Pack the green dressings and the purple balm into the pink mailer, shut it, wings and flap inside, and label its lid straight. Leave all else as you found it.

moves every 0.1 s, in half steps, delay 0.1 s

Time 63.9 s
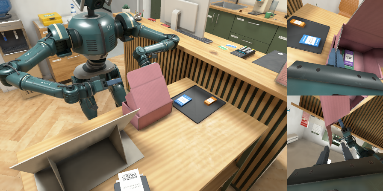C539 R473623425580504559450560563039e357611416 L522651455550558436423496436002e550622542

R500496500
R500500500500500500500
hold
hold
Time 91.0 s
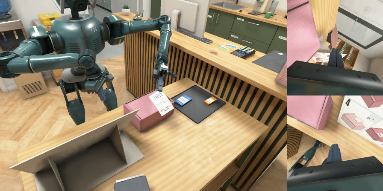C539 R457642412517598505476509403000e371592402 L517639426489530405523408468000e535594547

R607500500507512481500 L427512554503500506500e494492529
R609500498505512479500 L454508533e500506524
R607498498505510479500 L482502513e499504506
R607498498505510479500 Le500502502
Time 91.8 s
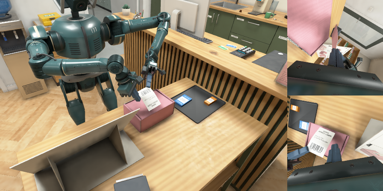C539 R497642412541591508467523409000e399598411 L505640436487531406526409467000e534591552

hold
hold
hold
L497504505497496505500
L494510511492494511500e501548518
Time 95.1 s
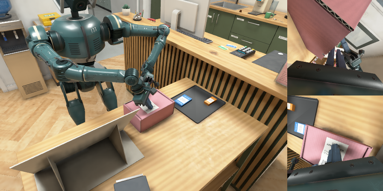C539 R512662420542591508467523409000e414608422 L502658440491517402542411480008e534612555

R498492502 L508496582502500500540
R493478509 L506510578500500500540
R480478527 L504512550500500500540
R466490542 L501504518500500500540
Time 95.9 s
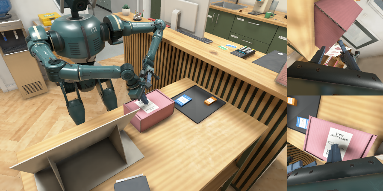C539 R506660427541591508467523409000e409606417 L503658458491518402542412480066e528609573

L500500500500500500535
hold
R497492505
R491478509
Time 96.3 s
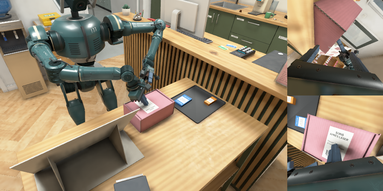C539 R506662427542591508467523409000e408607417 L503658458491518402542412480102e528609573

R478474528
R468484541 L500500500
R475504534
R490518516
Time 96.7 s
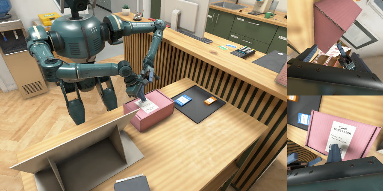C539 R502658433541591508467523409000e405604415 L503658458491518402542412480110e528609573

R497528507
R497526505
R496516503
R498510500
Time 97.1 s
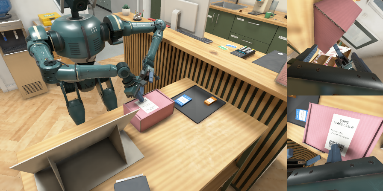C539 R500662435542591508467523409000e404606414 L503658458491518402542412480110e528609573

hold
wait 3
L502500498
hold
hold
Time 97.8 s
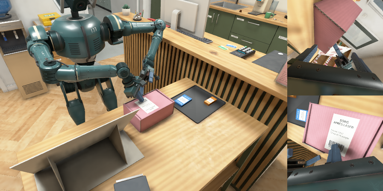C539 R500663435542590508467523408000e404606414 L503658458491518402542412480110e528609573

L502500500
hold
R498502502502500502540
R493472507502500502540
R488434516500500502540
R483410523500500500540e491446495
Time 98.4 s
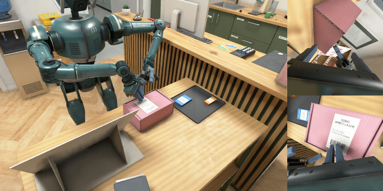C539 R499659436541591508467524409011e404605414 L504658457491518402542412480110e528609573

R478408530500498500540e487442496
R477414532500500500540
R477412532500500500540
R475414532500500500540
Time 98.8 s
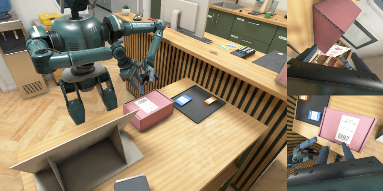C539 R495640442542591508467523409047e401594413 L504658457491518402542412480110e528609573

R477418532500500500540
R485450520502500502540
R495482507502500502540
hold
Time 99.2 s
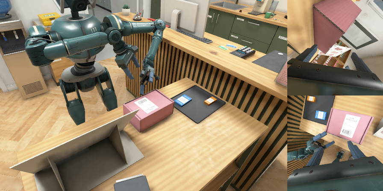C539 R491626447541591508467524409083e399585413 L504658458491518402542412480110e528609573

hold
hold
hold
hold
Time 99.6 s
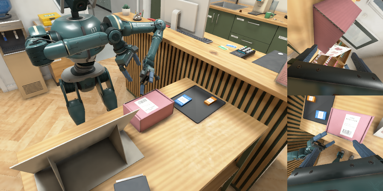C539 R491626447541591508467524409110e399585414 L504658457491518402542412480110e528609573

hold
hold
hold
hold
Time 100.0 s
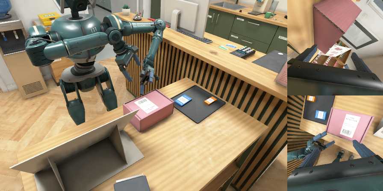C539 R491626447541591508467524409110e399585413 L504658457491518402542412480110e528609573

hold
hold
hold
hold
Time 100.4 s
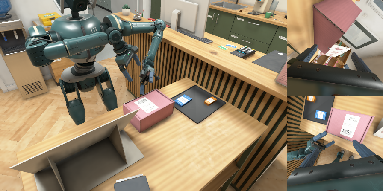C539 R491626447541591508467524409110e399585414 L504658457491518402542412480110e528609573

done
